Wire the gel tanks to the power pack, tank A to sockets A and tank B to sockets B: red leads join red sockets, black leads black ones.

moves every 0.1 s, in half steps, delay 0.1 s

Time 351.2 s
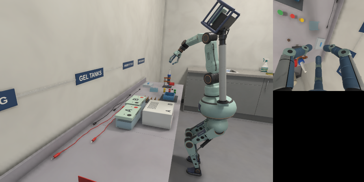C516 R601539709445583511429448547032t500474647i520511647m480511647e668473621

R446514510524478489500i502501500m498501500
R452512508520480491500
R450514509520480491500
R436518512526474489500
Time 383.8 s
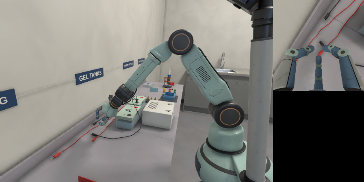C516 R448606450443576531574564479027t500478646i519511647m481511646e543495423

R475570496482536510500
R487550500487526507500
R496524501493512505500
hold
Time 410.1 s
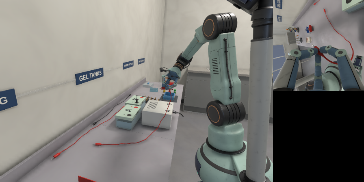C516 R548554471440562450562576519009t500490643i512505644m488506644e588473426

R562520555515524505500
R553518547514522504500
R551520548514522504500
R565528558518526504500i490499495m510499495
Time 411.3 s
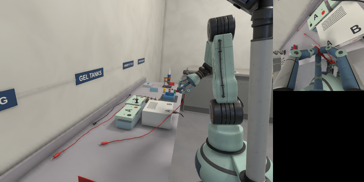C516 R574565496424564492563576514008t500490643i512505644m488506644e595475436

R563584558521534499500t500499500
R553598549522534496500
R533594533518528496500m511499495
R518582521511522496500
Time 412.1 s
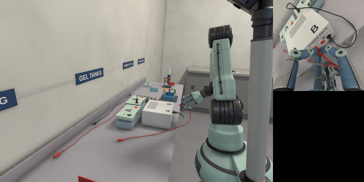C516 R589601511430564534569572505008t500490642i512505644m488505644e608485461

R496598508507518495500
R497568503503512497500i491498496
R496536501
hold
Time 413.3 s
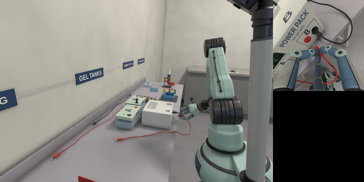C516 R588620513436563544570571500005t500493641i512504643m488504643e610495474

Ri481494489
Rt500504498
R491496503502500506500m519494488
R479490507505500515500
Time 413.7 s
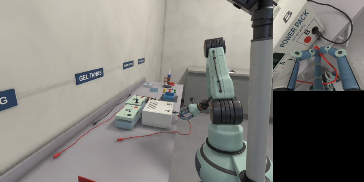C516 R588620513436563544570571500005t500494641i512504643m488504644e610495474

R477492508505498513500i480495488m520495488
R480500505502498506500
R484506503
R486506503
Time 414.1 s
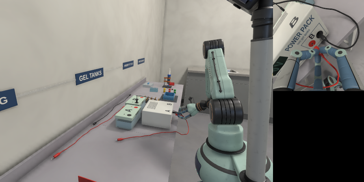C516 R583618514431557544565576502005t500494641i512504643m488505644e609498477

R488504502
R488500502i480495488
hold
R496500501m521495488
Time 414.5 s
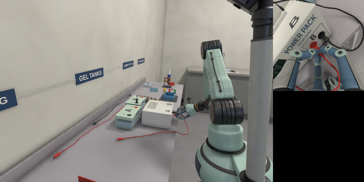C516 R581619515431557544565576502005t500494641i512504643m488505644e607498477

Rt500503499i479495488
Rm521495487
Rt500502499
R485500505t500504498i476494485m523493485
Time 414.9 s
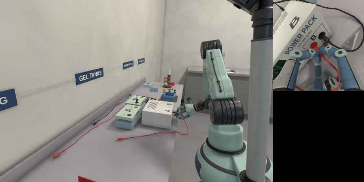C516 R581619515431557545565576502005t500494641i512505643m488505644e607498477

R456500513t500505497i476493484m524493484
R454500514
R485502505t500506496i479489486m520488487
R506504500
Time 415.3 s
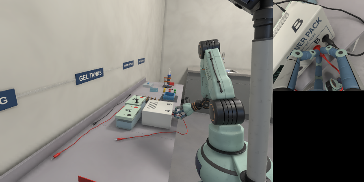C516 R577618516431557545565576502004t500497639i512506643m490508642e604497477

R506504500
Ri479493487m519491487
Rt500508495
hold
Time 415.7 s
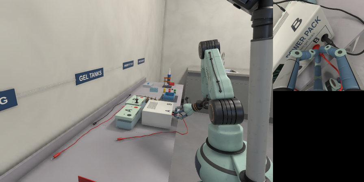C516 R578619516431557544565576503006t500494641i513503644m488505643e605498477

Rt500505497i488497494m511496494
Rt500501500i499500500m501499500
Rt500498500i502501500m498501500
Rt500497500i502501500m498501500
Rt500497500
Rm499501500
R504496499
R513488493
R524478485
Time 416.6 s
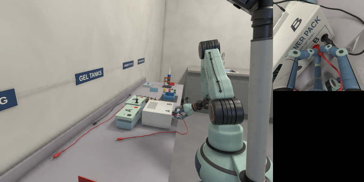C516 R578619516431557544565576503010t500491641i515504643m486506643e605497477

R534464477t500497502i501502501m499501501
R534450477498504501500t500493504i502504502m497503502
R520440491492512501500t500491504i503505502m496504502
R502430506486520503500t500492504i503505502m497504502
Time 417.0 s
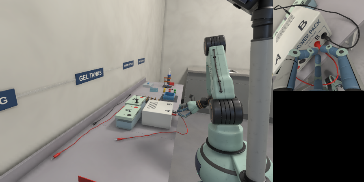C516 R585611512432557545565576501014t500488642i516505644m485507644e608491469

R486418514480526505500t500494502m498502501
R466414512477528506500m498501501
R437418501475524507500t500498501i501501501m499501501
R413432488474520509500
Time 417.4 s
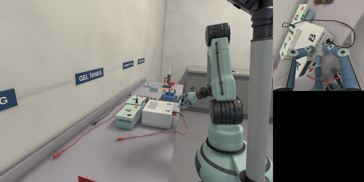C516 R582594514438562549561577480025t500479646i518510646m482510646e598479448

R397452473474516509500i501501500
R391472462472512510500
R388488455470508511500
R386498453472502510500
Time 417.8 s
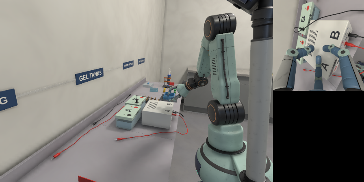C516 R557582507440568542551573455027t500478647i519511646m481511647e588473423

R381502457475498509500
R380504455479494507500
R386506449485490505500
R389510439489486504500
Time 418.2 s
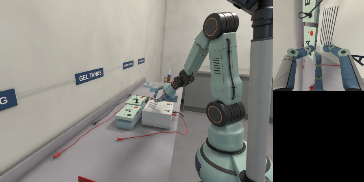C516 R534582498436570531548568444027t500478647i519511646m481511647e587473422

R396512428492480501500
R408514420496474499500
R416520413500470500500
R424528406504464501500
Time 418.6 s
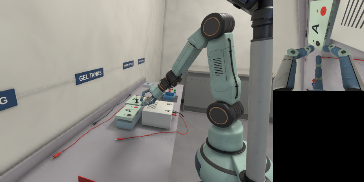C516 R511585482433572518555565447027t500478647i519511646m481511647e584474422

R432536403506458500500
R439550405509454497500
R445568409513450495500
R454582425518448496500
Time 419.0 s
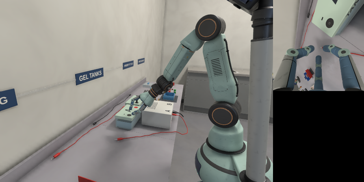C516 R494594458432573499570566473027t500478647i519511646m481511647e574477427

R463596443522448496500
R472596463522454496500
R483576483516466498500
R494546494511480500500
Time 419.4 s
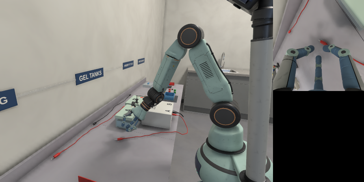C516 R487614446437576487576564509027t500478647i519511646m481511647e557487435

R499520498
hold
R500502500500500500500
R501500502
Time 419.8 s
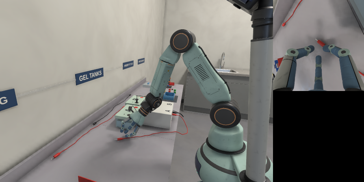C516 R486618446437576486575564516027t500478647i519511646m481511647e555489436

hold
hold
R488518502500502500500
R476536504500504500500
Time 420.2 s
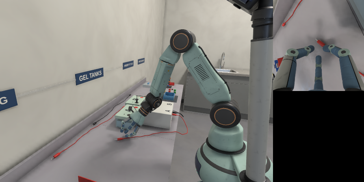C516 R486618446437576486575565516027t500478647i519511646m481511647e555489436

R469538502
R472530499
R484520497
R495516498t500503500i497498500m503498500
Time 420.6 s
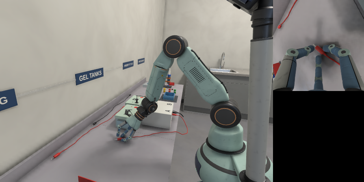C516 R480626446437577487575564515027t500479647i519511646m481511647e547496439

R500512500t500504498i496498498m505497498
R500516500t500509496i490496496m510496495
Rt500513494i486494493m515494492
R500508500i487496495
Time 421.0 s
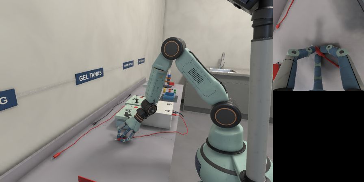C516 R480628446437576487575565515011t500486644i513504643m488504643e545497439

hold
hold
R500498500
R500486500
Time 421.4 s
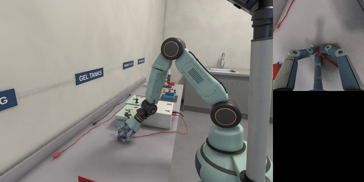C516 R480628446436576487575565515010t500486644i513504643m488504643e545498439

R499470498
R499456498t500502500i488497494m512496494
R500458500t500501500m513496494
hold
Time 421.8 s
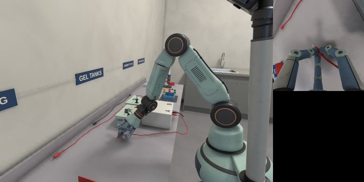C516 R480621446437576487575565515008t500490643i512504643m488504643e549493437

hold
R500500500m513497493
Ri487497493
hold
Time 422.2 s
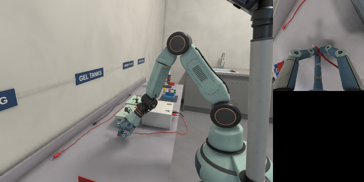C516 R480619446437576487575564515007t500490643i512504643m488504643e551492436

hold
Rm514498493
R500494500t500501500i487498493
R503460501504500505500t500499500i488498494m513498494
R505426502507500513500i488499494m513499494
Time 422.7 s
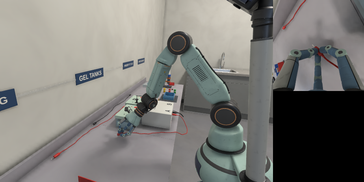C516 R480616446436576488574565516008t500490643i512504643m488504644e554489435

R508422504504496518500
R508428506502490516500t500499501
R507434508502486516500m512499494
R508432510500484519500i488499494
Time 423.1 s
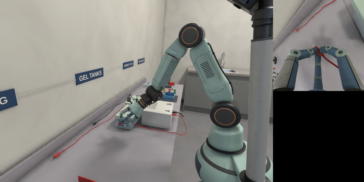C516 R482601447428568487566573521008t500489643i513504643m488505644e563483432

R514412516502476523500i488500494
R524392526507470525500
R533388533512466523500
R535394539515466518500m513500494
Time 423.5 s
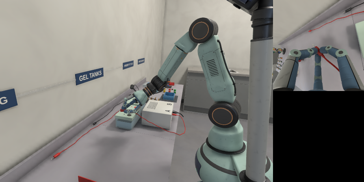C516 R486580452421556475547581534009t500489644i512505643m488505644e574478429

R532414537515472512500
R527432535515480507500
R524442532515482505500i488498494
R527444533517482505500t500499500
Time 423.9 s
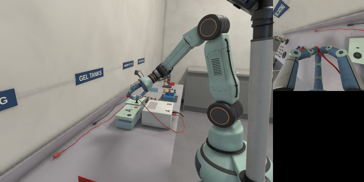C516 R493560460423554466531579553009t500489644i513506643m488505644e583474424

R536432549524480502500
R547420562532478499500t500499501
R544432559528482496500t500503498i492497496m508497496
R534450549524488496500i492497497
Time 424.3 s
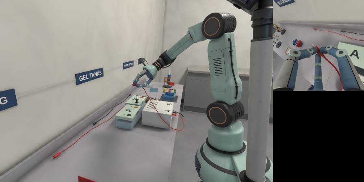C516 R502547470427560466523567570010t500488644i513506643m488505644e586473422

R529458545522490496500
R532458548523490494500t500501500m509498496
R542452564529488492500i491497496
R550446580532488489500
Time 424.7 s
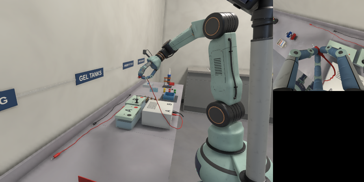C516 R509537481432568472519553583008t500490643i513505644m488504644e587473421

R546452577530490489500m510499496
R535466564525494491500i491498496
R528474554521494493500m510499495
R529472558521494493500
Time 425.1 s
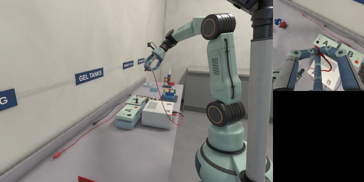C516 R519528497439578483516533593008t500490643i513505644m488504644e586474425

R537468576525492491500
R543468593530492489500i490498495m510500495
R540474588528492490500
R529482570523494492500m511500495
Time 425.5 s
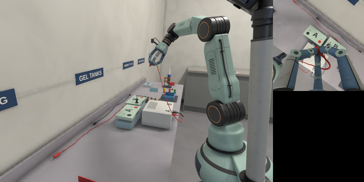C516 R528522514446584495512513598008t500490643i513505644m488504644e585475432

R524486562519494493500
R525486563520494495500i490499495
R530488585526492495500
R533490601532488493500
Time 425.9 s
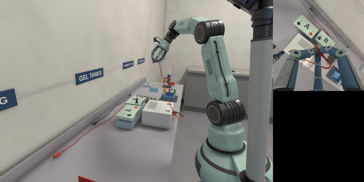C516 R534518529450586506507497600008t500490643i512505644m488505644e585478441

R529496594528488494500m511500495
R520502576522490496500t500499500
R516504564520492497500
R515508567520490497500
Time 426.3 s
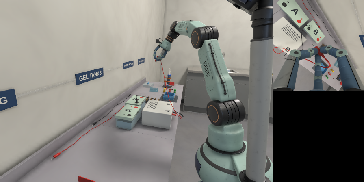C516 R539518549452586518498479598008t500490643i513506644m488505644e585483453

R512522587524486496500
R507542604528480496500i489498495
R492568603529474498500t500502499i492497496m508497496
R475590585527472499500
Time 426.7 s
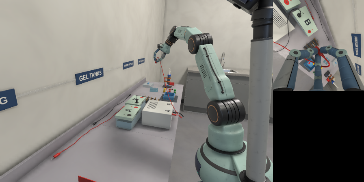C516 R541527571451583528482459590009t500489643i513506644m488505644e586493469

R459604557523470498500
R450608533519470500500
R453592512513476502500m509499496
R464572500511484500500
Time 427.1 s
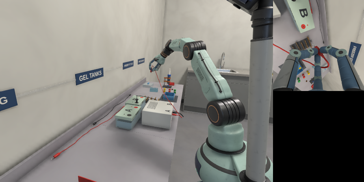C516 R532547580446579528466449579008t500490642i513505643m488504644e583500476

R469560496511486500500
R469564496511486500500
R461584492515484499500
R455602486518482498500
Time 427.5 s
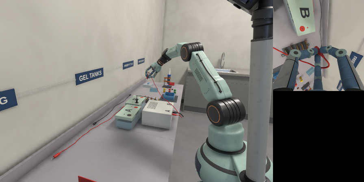C516 R525561579443577529457442570008t500490642i513505643m488504644e580502477

R461594484518484496500m510499496
R473574488516490497500
R480564490515492495500m510500496
R482562491513492495500
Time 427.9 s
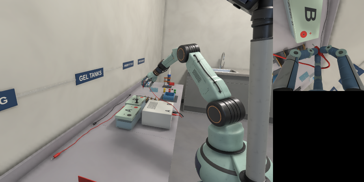C516 R518580577442574532449435557008t500490642i513505643m488504644e576504477

R485560493513494493500i491498496
R492550496513498493500t500501500
R497530497
hold
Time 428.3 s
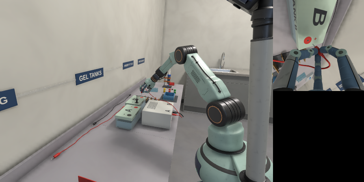C516 R515592575444574537444433549008t500490643i513505644m488504644e572506477

Ri491499496
hold
hold
hold
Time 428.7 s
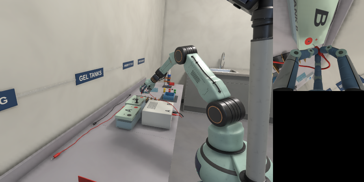C516 R515592575444574537445433549008t500490643i513505644m488504644e572506477

Rt500506497i485495492m516496491
Rt500508495i482493489m519494488
Rt500508495i481493489
Rt500506497
Rt500504498i481493489m519494489
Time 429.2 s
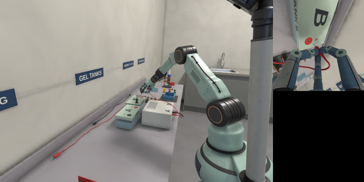C516 R515592575444574537445433549005t500493641i512505643m489504643e572506477

Rm520494488
R500502500499498498500
R499510498492498488500i480494488m520495488
R501516497484500478500
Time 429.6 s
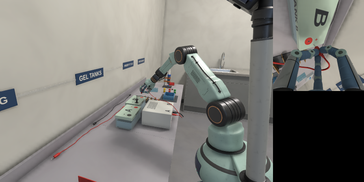C516 R515593575445575536443434550005t500493641i512505643m489504643e572507478

R502518499488502483500
R501518504
R499514504i480495488
R498512507m521496488
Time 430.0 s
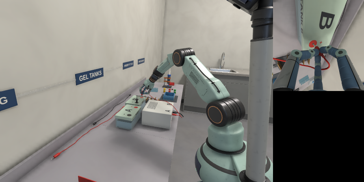C516 R515597575452582531438444554005t500493641i512505643m489504643e570510480

R499512503
R500510500
R499506498t500503499i479495488
Rm521495487
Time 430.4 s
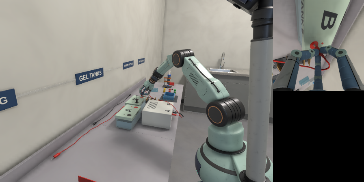C516 R515599576452582531438443554005t500494641i512505643m489504643e570511481

Rt500502499
R500502500
R500504500i479494487
R500510500m522496487
R500516500
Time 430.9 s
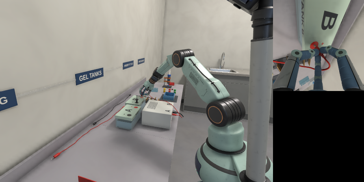C516 R515599576452582531438443554005t500494641i512505643m489505643e570511481

Rt500501500i478495487
Ri484494491m516494491
Ri494498497m506499497
Rt500499500i501500500m499500500
R498512501t500497500i502501500m498501500
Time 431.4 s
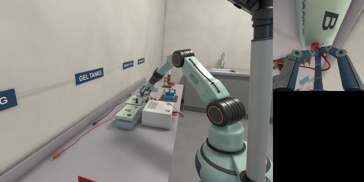C516 R515600576452582532438443554005t500494641i513506643m489505643e570512481

hold
hold
R498498501499498498500
R497490503494498489500
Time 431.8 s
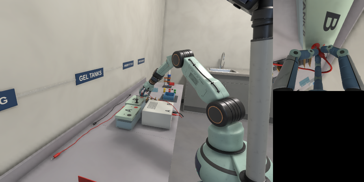C516 R515601576452582531438444554010t500491641i515506644m487506643e570512481

R496482506488500479500
R496478506486500473500i499501500
R496476506486500471500
R496476506486502473500
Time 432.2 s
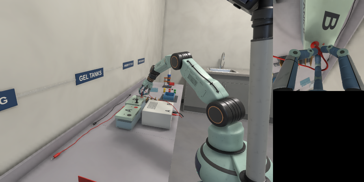C516 R515598576463590524431456557011t500490641i515507644m487506644e568516483

R496480506487502475500i498499500
R497488503492500484500t500498501i500499501m499501501
Rt500494503i502501502m497503502
R502498499t500491504i503503502m495505503
